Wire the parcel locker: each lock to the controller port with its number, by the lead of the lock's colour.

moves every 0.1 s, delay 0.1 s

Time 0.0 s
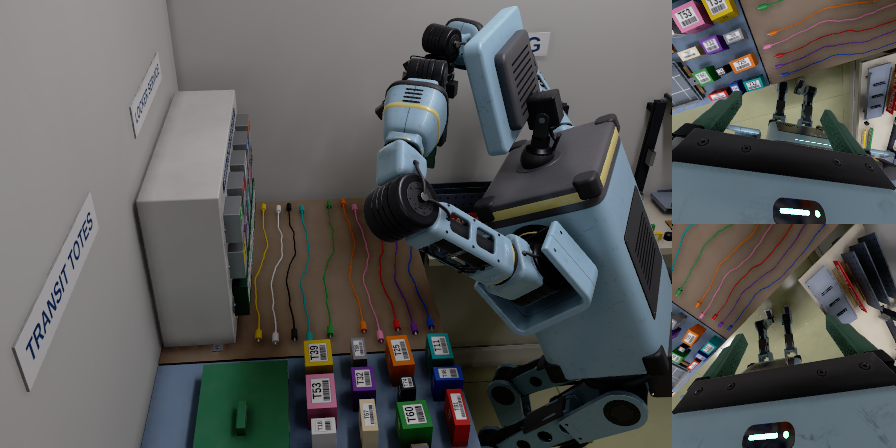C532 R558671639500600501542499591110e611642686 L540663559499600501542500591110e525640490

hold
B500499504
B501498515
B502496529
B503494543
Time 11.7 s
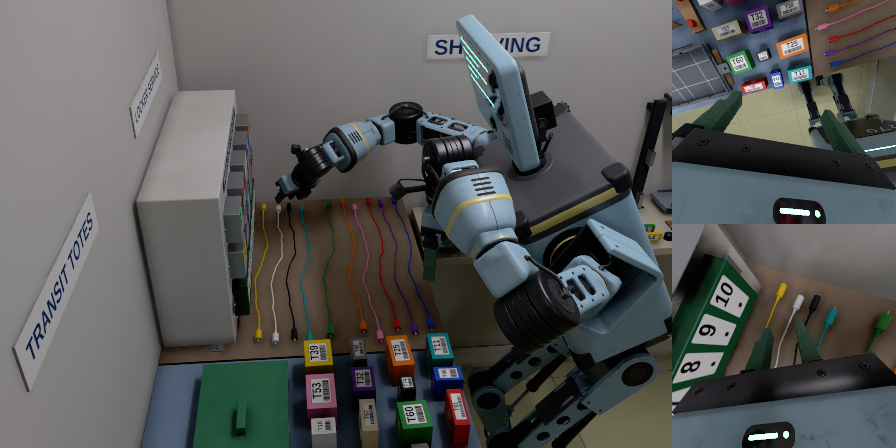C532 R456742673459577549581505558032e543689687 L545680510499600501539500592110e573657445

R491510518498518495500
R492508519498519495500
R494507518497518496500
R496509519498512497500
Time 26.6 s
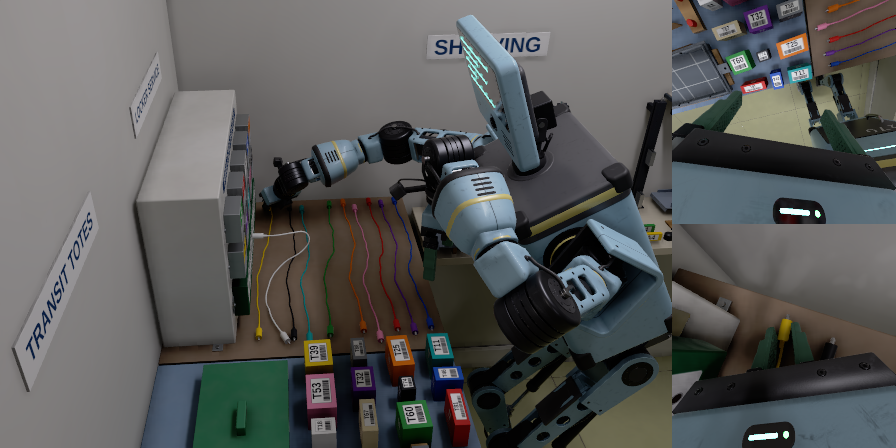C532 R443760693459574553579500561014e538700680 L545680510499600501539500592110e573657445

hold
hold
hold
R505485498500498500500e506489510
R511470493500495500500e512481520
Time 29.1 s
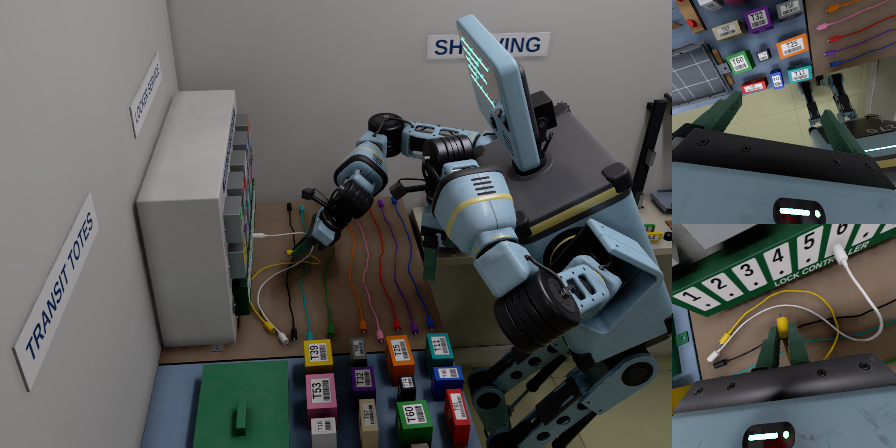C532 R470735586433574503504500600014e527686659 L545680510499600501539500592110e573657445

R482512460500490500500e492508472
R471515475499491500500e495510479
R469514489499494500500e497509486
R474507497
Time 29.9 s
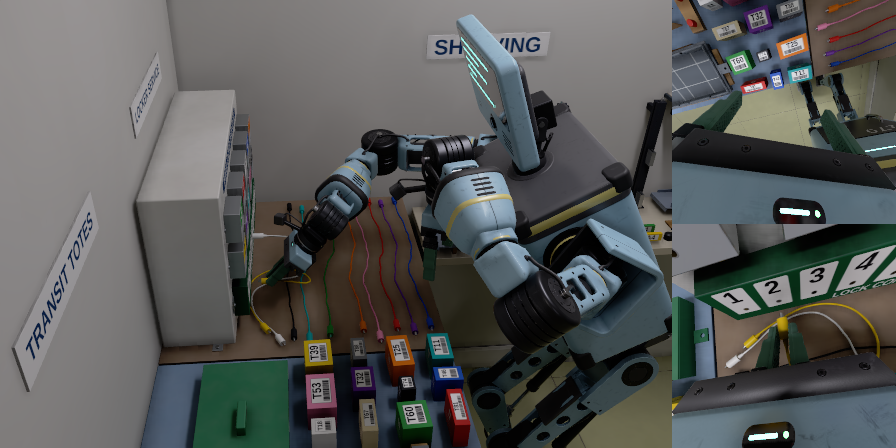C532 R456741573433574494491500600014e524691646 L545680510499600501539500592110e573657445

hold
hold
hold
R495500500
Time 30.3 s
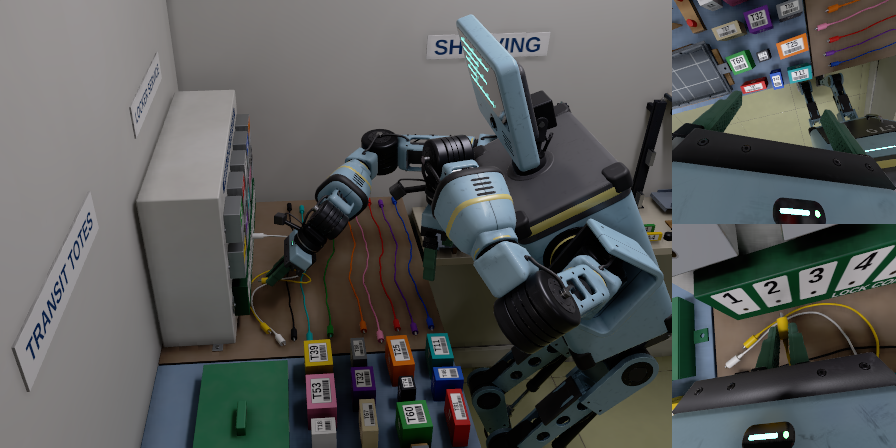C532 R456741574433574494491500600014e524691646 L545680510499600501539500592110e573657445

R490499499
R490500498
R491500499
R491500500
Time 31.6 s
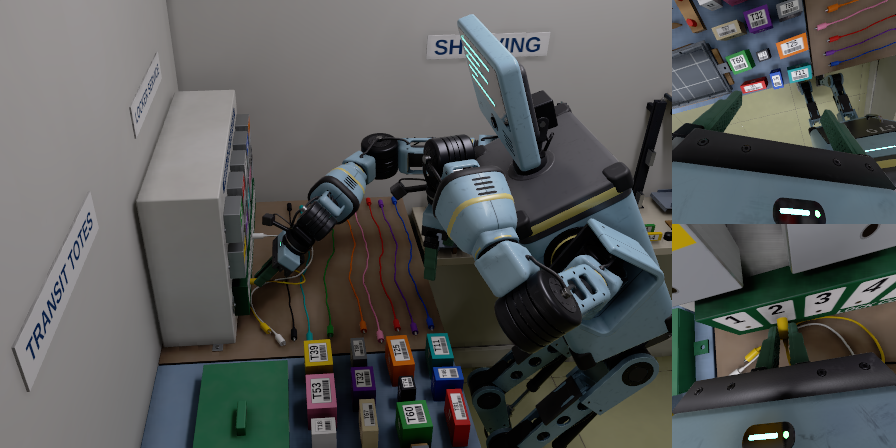C532 R449741573433574494491500600014e524692642 L546680511499600501539500592110e573657445

hold
hold
R495499500499500502500
R500499501499500500500
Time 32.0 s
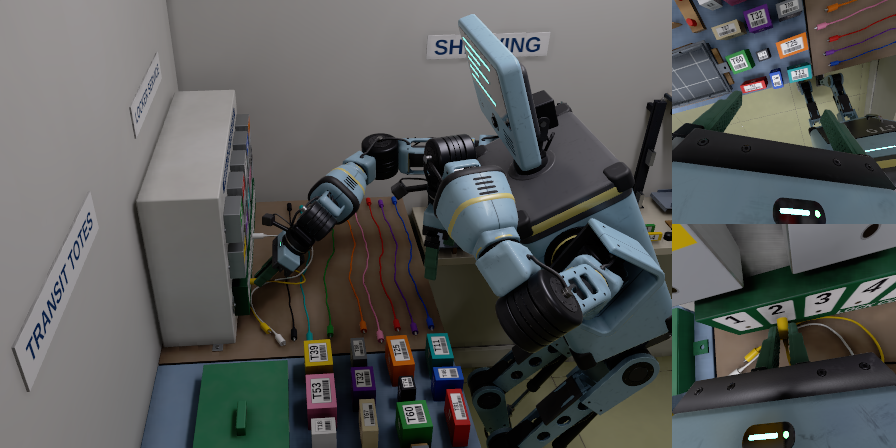C532 R449741573433574494491500600013e524692642 L546680510499600501539500592110e573657445

R502499501e499496501
hold
hold
R501499500
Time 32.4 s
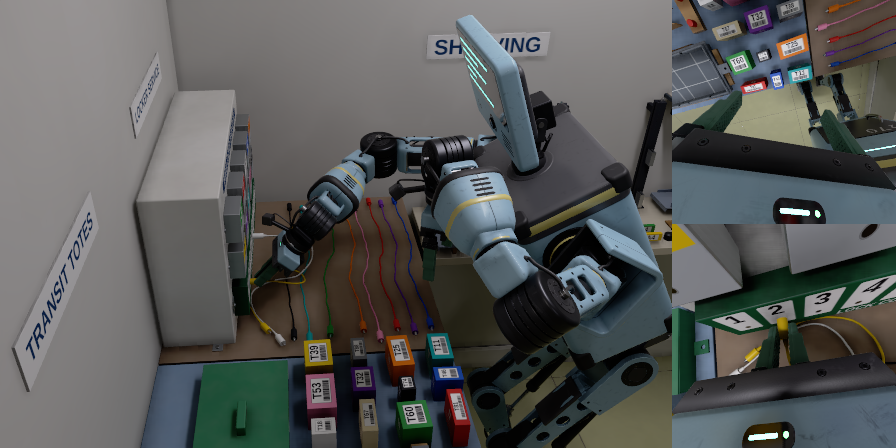C532 R449741573433574494491500600013e524691643 L545680510499600501539500592110e573657445

R500500500
hold
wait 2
R501500501500500500518
hold
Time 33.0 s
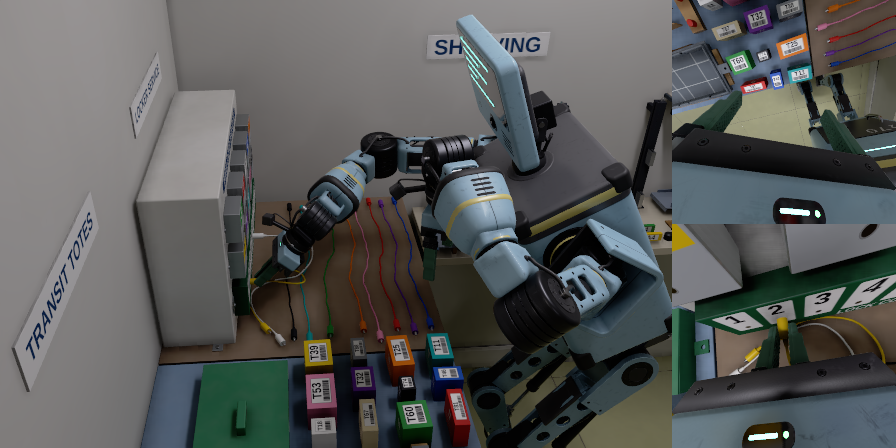C532 R449741573433574494491500600015e524691643 L545680510499600501539500592110e573657445

hold
hold
R500499499
R505491500501499499500
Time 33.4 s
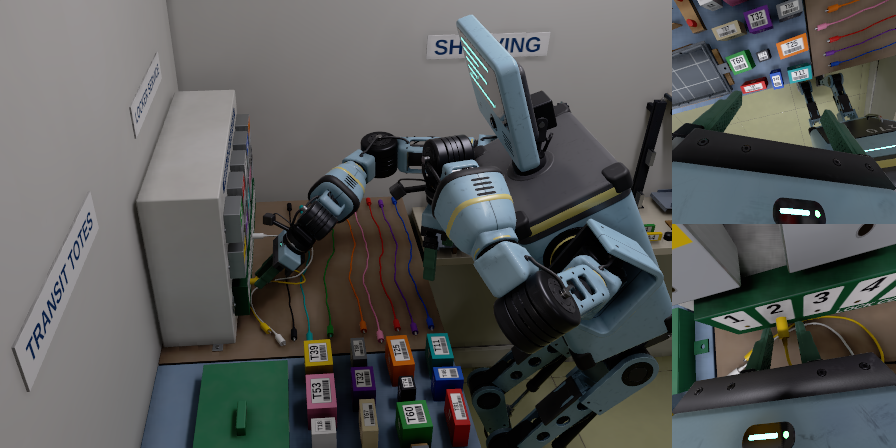C532 R449741573433574494491500600031e524691643 L545680510499600501539500592110e573657445

R511480500501496499500
R513478499501490500500
R513485497501485499500
R513490495501482499500
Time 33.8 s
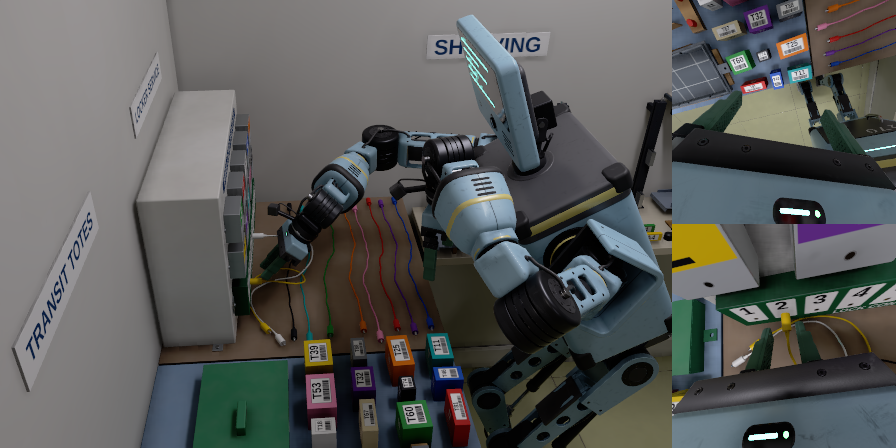C532 R455733572435575486477499597031e525687649 L545680510499600501539500592110e573657445

R515493493501481499500e504493516
R516497493501481498500
R517499492501481498500
R517502492501481499500
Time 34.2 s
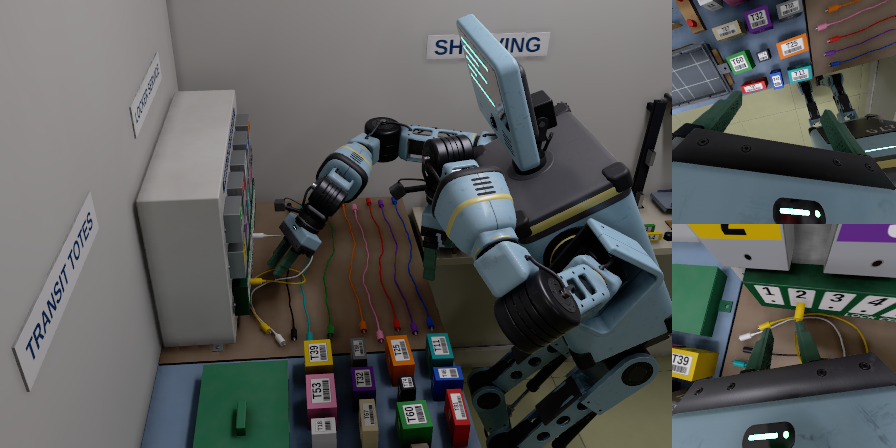C532 R462732569444577470450498587031e526686655 L545680510499600501539500592110e573657445

R517502492501481499500
R517504492501481499500
R516506491501481499500
R511509491501481498500
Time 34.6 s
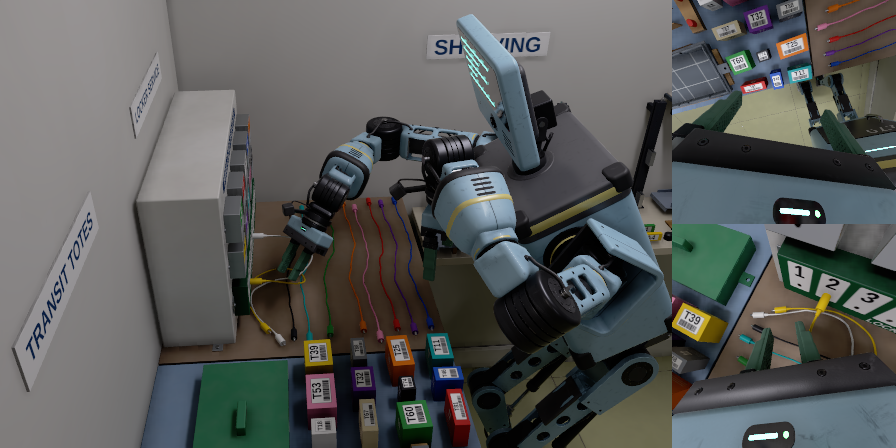C532 R469733566456578456428497569031e527688659 L545680510499600501539500592110e573657445

R505512491501481498500e499505497
R500514491501481499500
R498515493502481499500
R498515493502481499500
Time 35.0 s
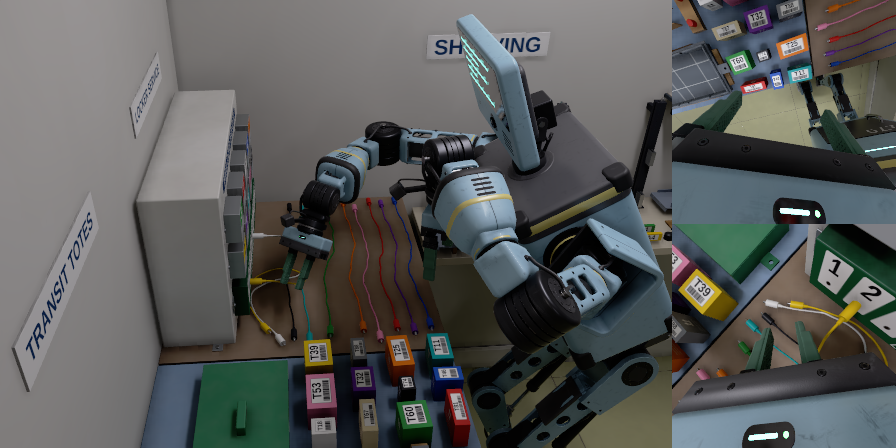C532 R470739562472580447411498545031e526691656 L545680510499600501539500592110e573657445

R499515492501481499500
R500514491501481499500
R501512488501481499500
R500511486501486500500
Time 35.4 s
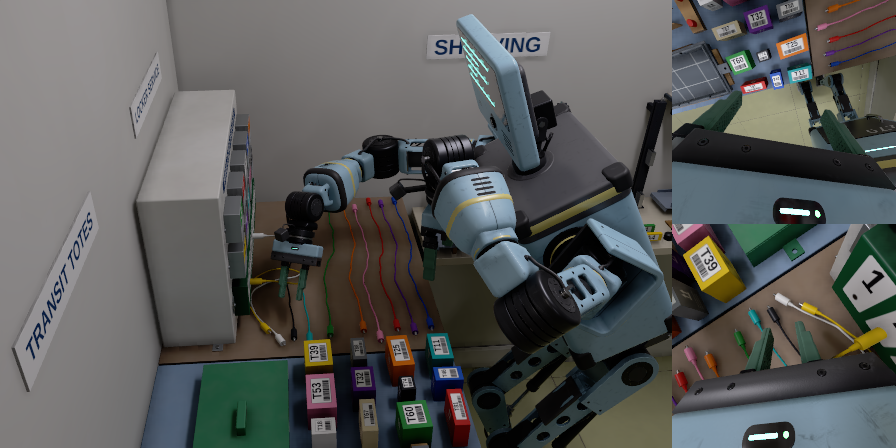C532 R470745558490582443402500518031e525698648 L545680510499600501539500592110e573657445

R499512485501491500500
R499509489
R499503496
hold
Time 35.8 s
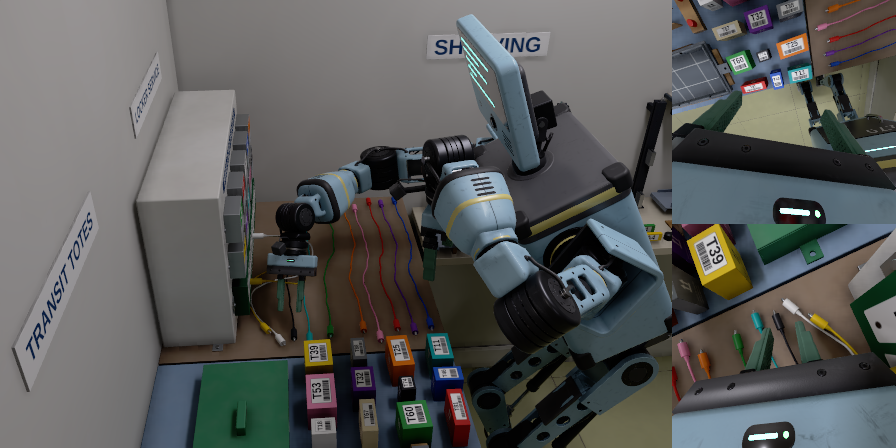C532 R470749553495582443400500510031e524700642 L545680510499600501539500592110e573657445

hold
hold
R503511494500493500492
R507522488500486500500
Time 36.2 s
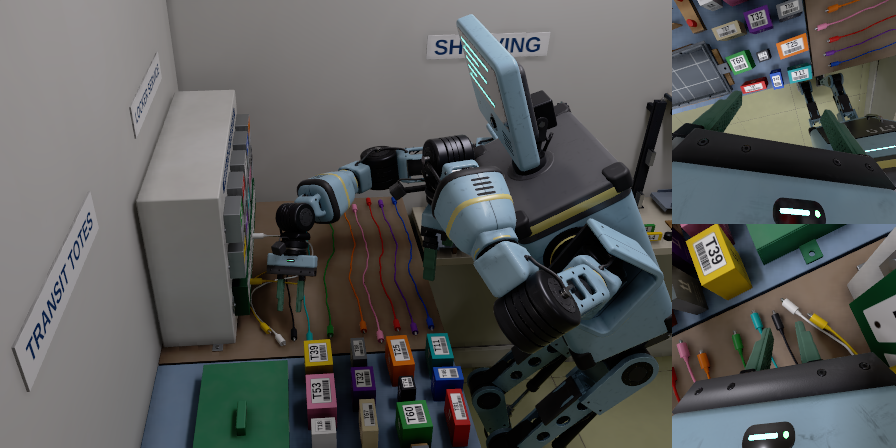C532 R470750553497582443400500506030e524701640 L545680510499600501539500592110e573657445

R507526486499486500500
R504522489499489501500
R502516493500493501500
R500511496e500501491
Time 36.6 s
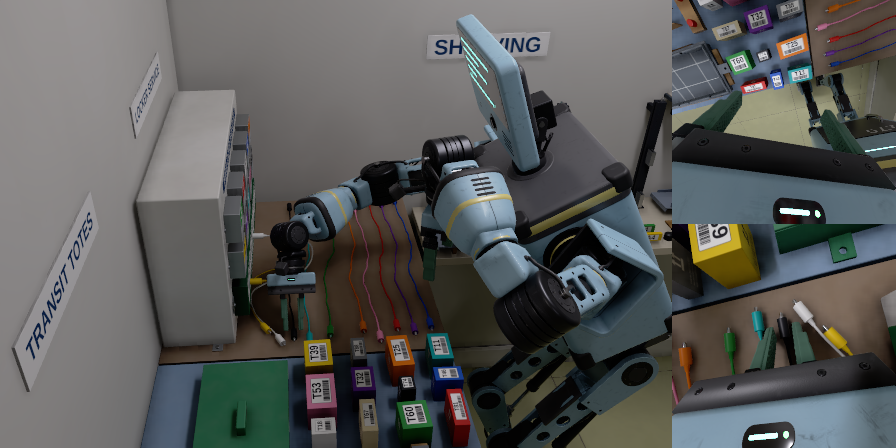C532 R472760548506582443401500489023e525707632 L545680510499600501539500592110e573657445

R499505498
R500502499
hold
hold
R500502499500500500476
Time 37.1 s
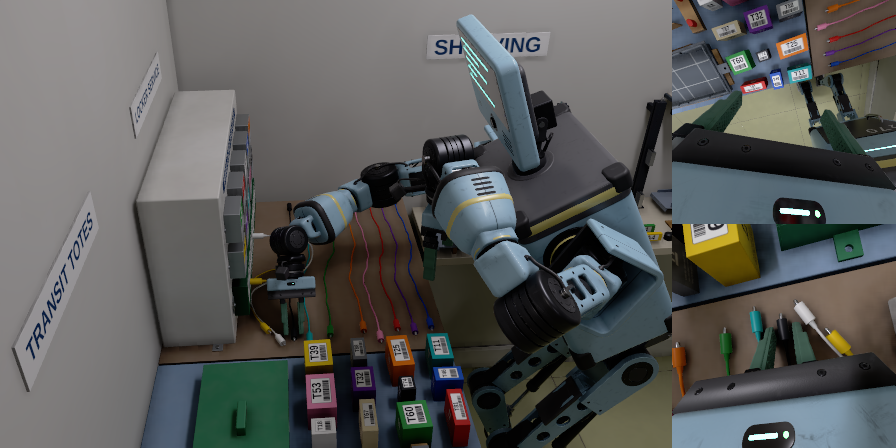C532 R472761548506582443401500488024e525707631 L545680510499600501539500592110e573657445

R500502498
R499501498500501500500
hold
hold
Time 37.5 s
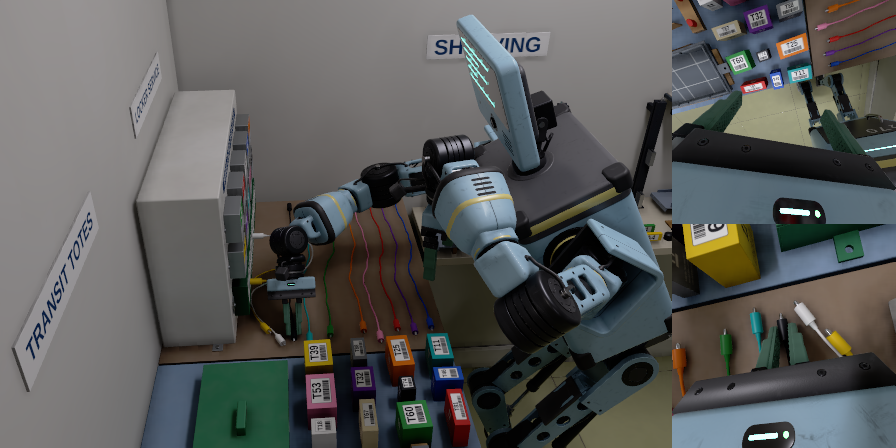C532 R472761547506582443401500489013e525707630 L545680510499600501539500592110e573657445

hold
R506487502500504500500
R512473505500508500500
R519468511500512500500
R526472515500514500500
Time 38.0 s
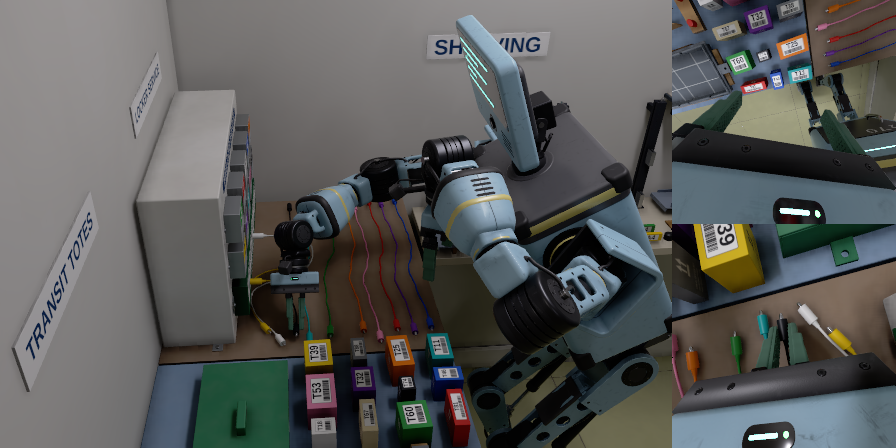C532 R476754549501582443400499497013e525702642 L545680510499600501539500592110e573657445

R529476521500515499500
R531479528500516499500e510478547
R529483537500517499500e515478550
R526486544500518499500
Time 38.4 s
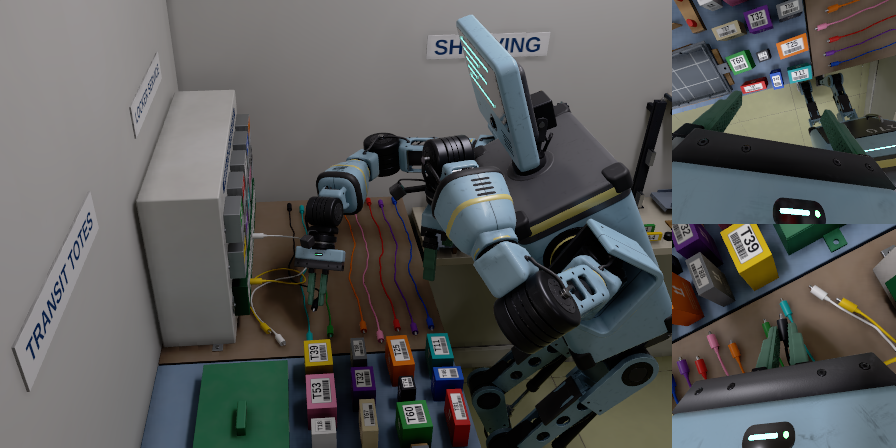C532 R488744559487582444402499521013e529693663 L545680510499600501539500592110e573657445

R521491548500519499500
R517495549500518499500
R513496552500518499500
R509496553500519500500e531495539
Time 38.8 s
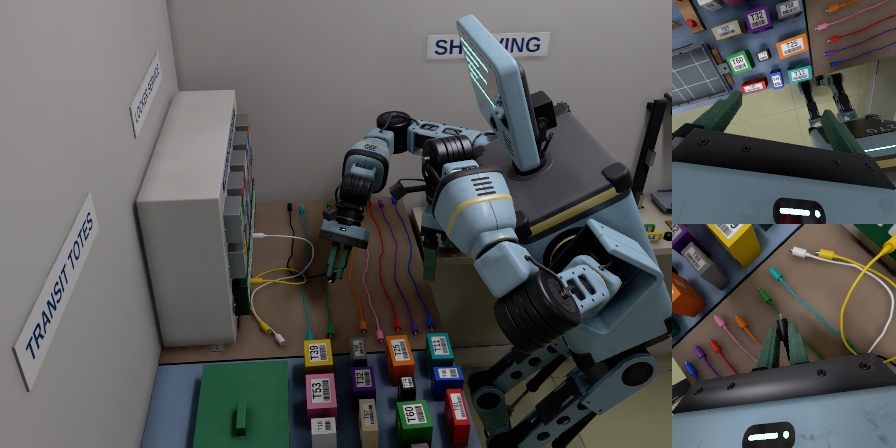C532 R497740581472582449412500548013e540690683 L545680510499600501539500592110e573657445

R503497554501519500500e532495536
R497499554501518499500e532498532
R492500554500518499500e531499527
R486500553500518500500e528499522
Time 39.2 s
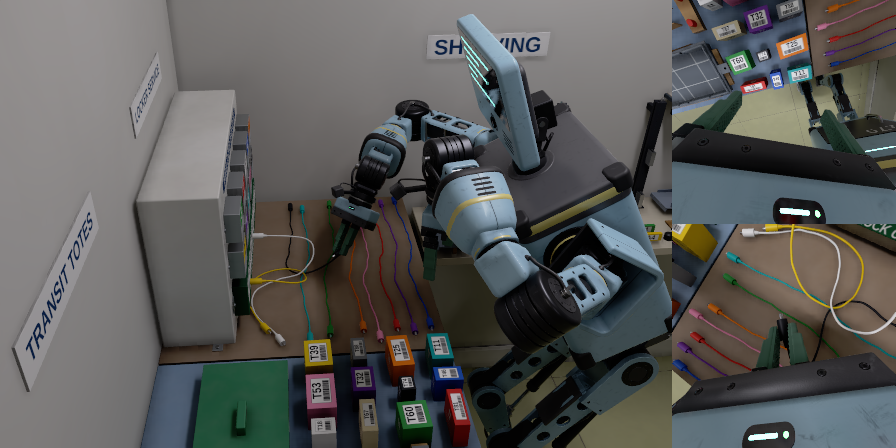C532 R497739604459582459429500571013e554689698 L545680510499600501539500592110e573657445

R480500552500519500500
R476499551500519500500
R470498547500518500500
R464497541500518500500
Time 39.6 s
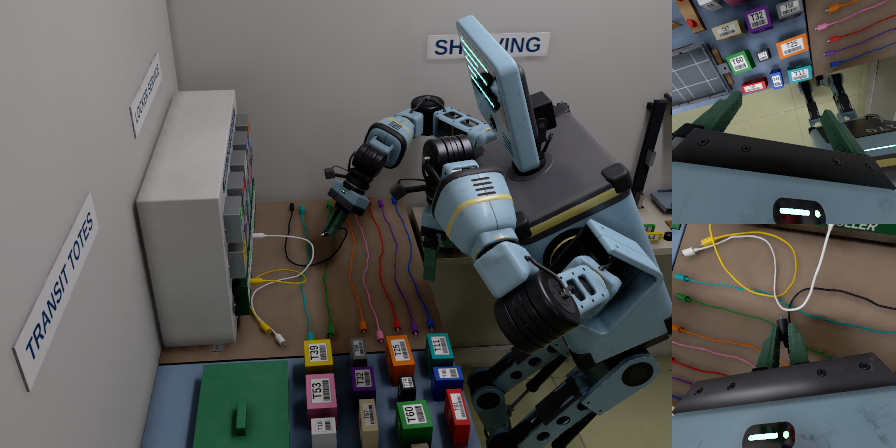C532 R488738627450582472452500588013e563689704 L545680510499600501539500592110e573658445

R458496528501519500500
R451495512501519500500e471495480
R449501501500518500500e464496472
R451510498500516500500e465502470
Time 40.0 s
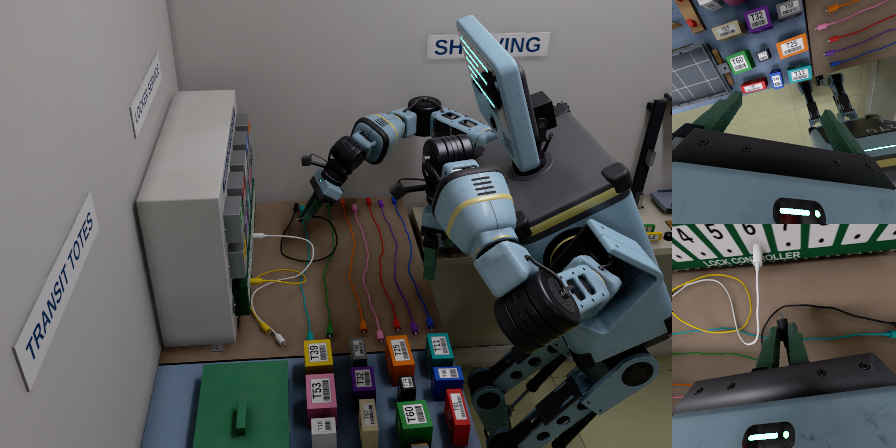C532 R468737637444582487478500598013e552688696 L545680510499600501539500592110e573657445

R459515497500511500500e470505472
R468510497500505501500
R479503497
R492501498
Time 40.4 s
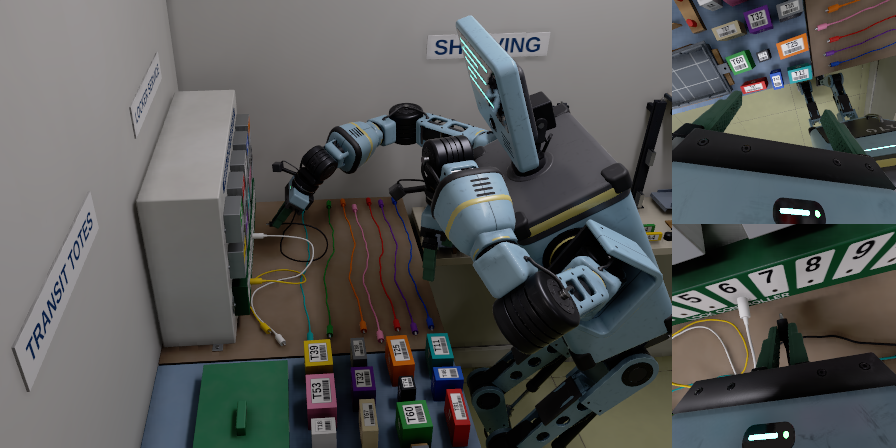C532 R452741636443582495492500600013e543690687 L545680510499600501539500592110e573658445

hold
hold
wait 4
R499500499
hold
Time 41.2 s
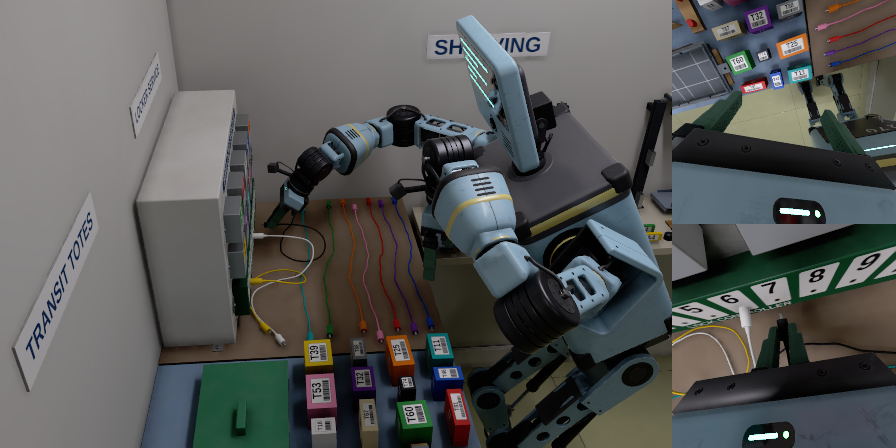C532 R451741636442582495491500600013e542690686 L545680510499600501539500592110e573658445

hold
hold
R495500499
R490501498
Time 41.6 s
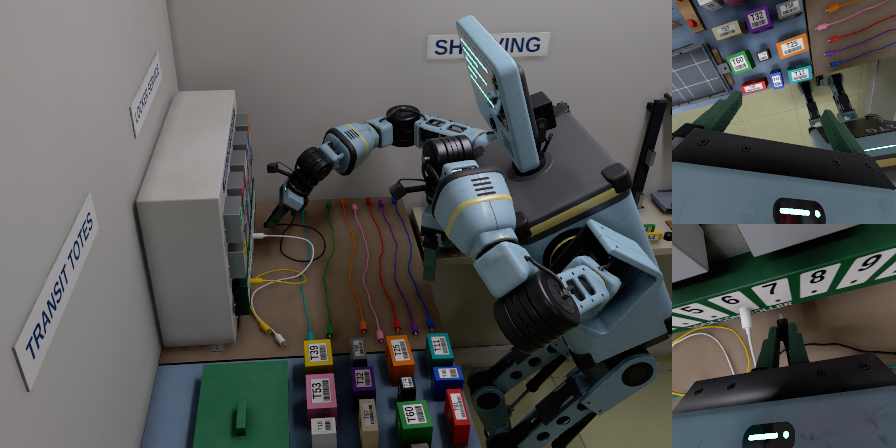C532 R450741636442582495491500600013e542690686 L545680510499600501539500592110e573658445

R488501498
R489500499
R491500499
R491500500
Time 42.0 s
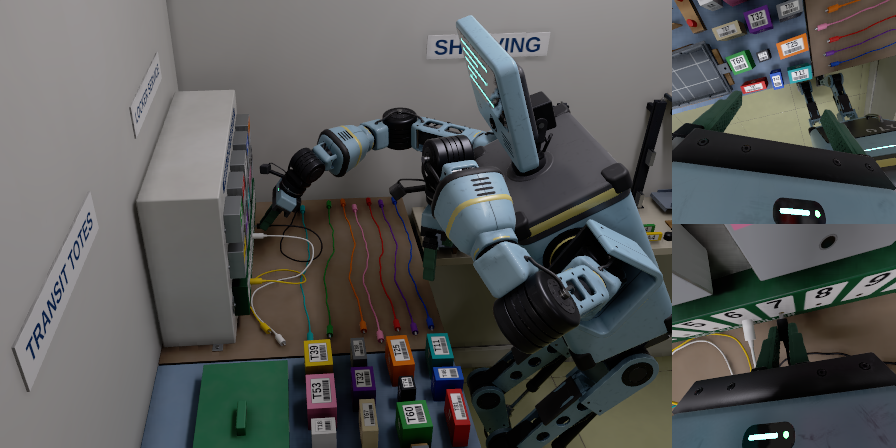C532 R445742635443582495491500600013e539691682 L545680510499600501539500592110e573658445

R491500499500500501500
R490500499500500502500
R489500499500500503500
R489500499500500503500
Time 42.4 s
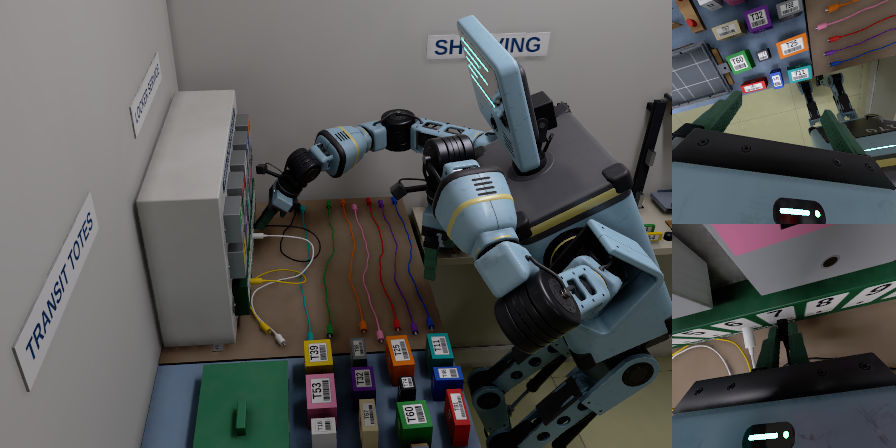C532 R443742635442582495492500600013e538691681 L546680510499600501539500592110e573658445

hold
hold
hold
R496500499499500502500
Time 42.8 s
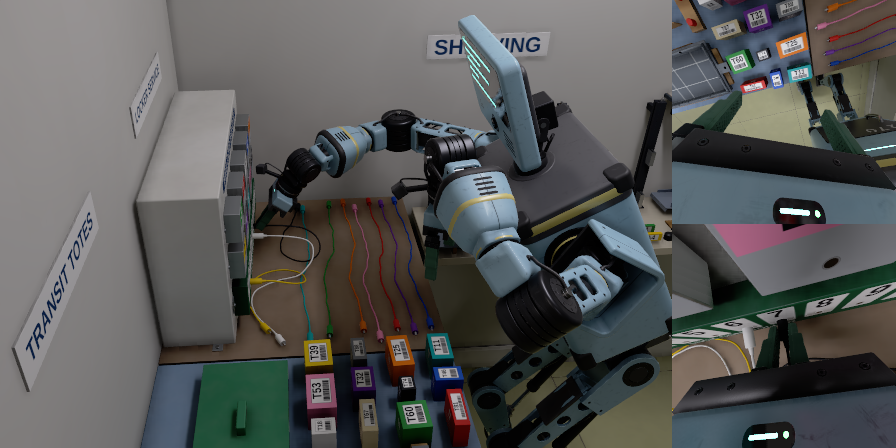C532 R443742635442582495491499600013e538691680 L546680511499600501539500592110e573658445

R501500499499500500500
R502500499
R502500499500500500500
hold
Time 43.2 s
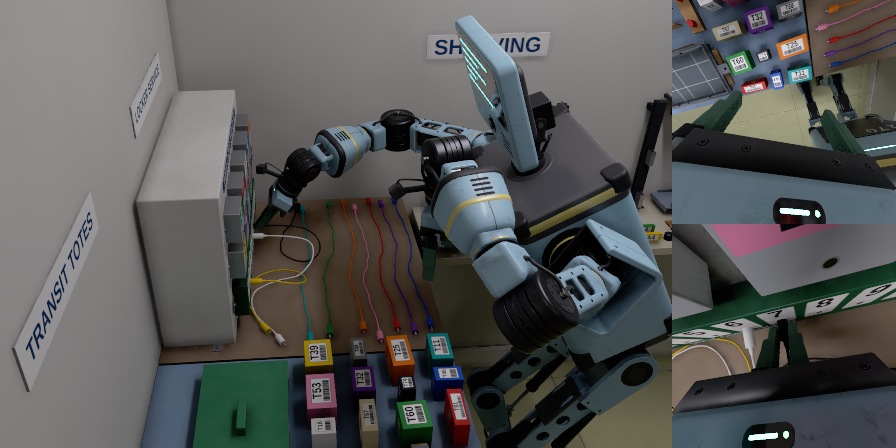C532 R443742635442581495492500600013e538691681 L545680510499600501539500592110e573658445

hold
R500500500500500500500
hold
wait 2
R501500500500500500519
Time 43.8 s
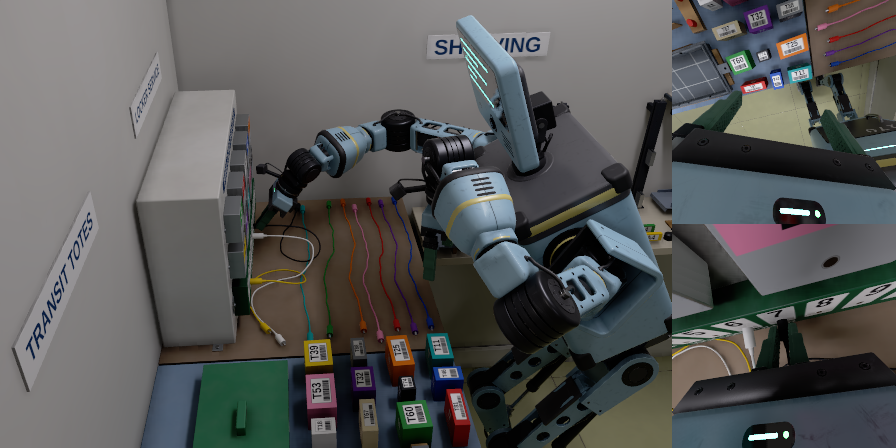C532 R443742635442581495492500600013e538691681 L545680510499600501539500592110e573658445

hold
hold
hold
R500499500
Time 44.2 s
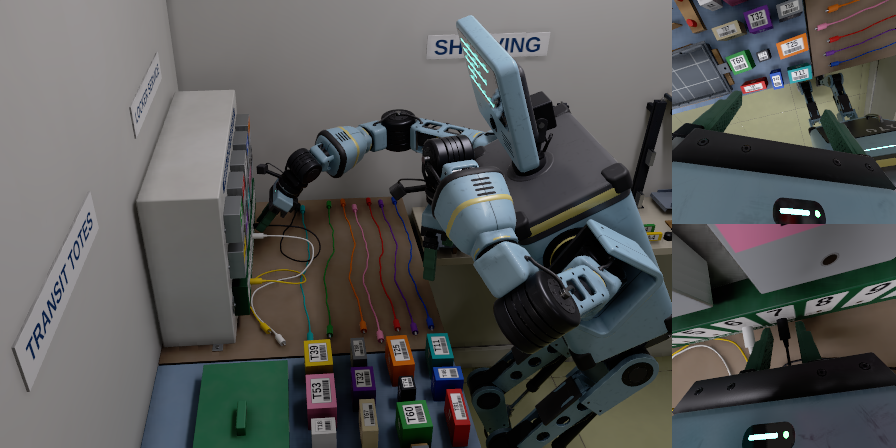C532 R444742635442581495492500600032e539691681 L545680510499600501539500592110e573658445

R506490499500498499500
R513478497500496499500
R518476489500491500500
R520483479500486500500
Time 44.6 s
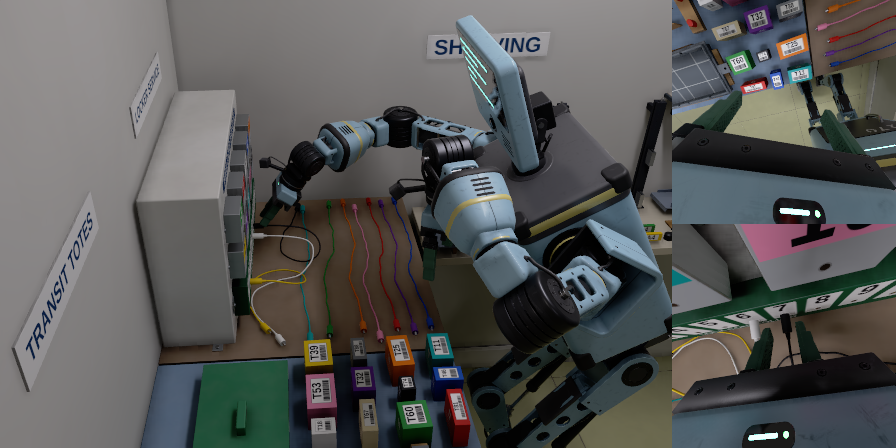C532 R448735633443582491485500599032e541689684 L545680510499600501539500592110e573658445

R521490472500483500500
R520496470500482500500
R520500468500482500500e501498501
R519501467500482500500
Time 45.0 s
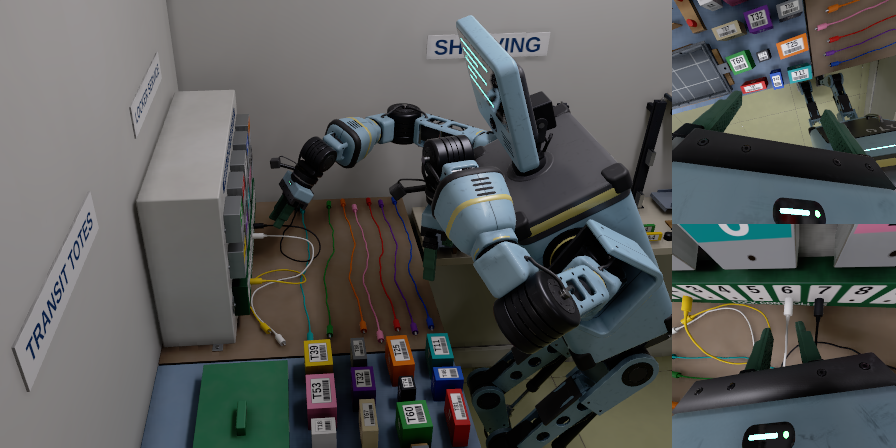C532 R458732620447582477459500591032e542688686 L545680510499600501539500592110e573658445

R518502466500482500500
R518504466500482499500
R516503466500482500500
R515504466500482500500
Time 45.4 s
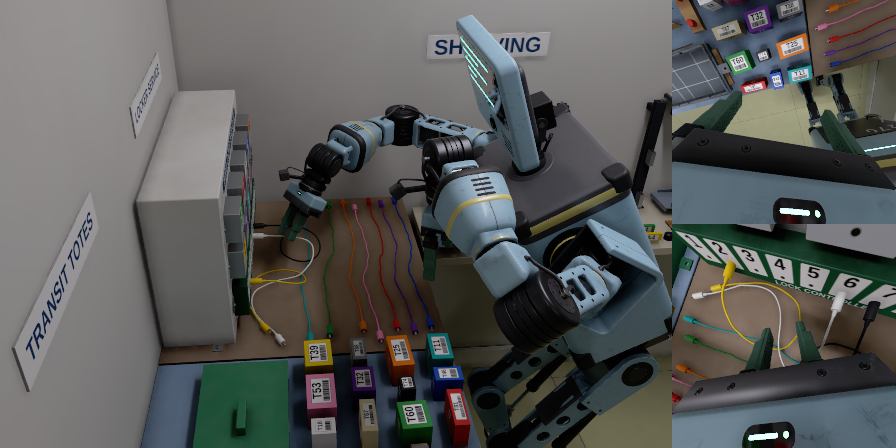C532 R465733605456582464436499577032e540689684 L545680510499600501539500592110e573658445

R514505465500482499500e491502488
R513505465499482500500e490501486
R512506465499482500500
R511507465500482500500
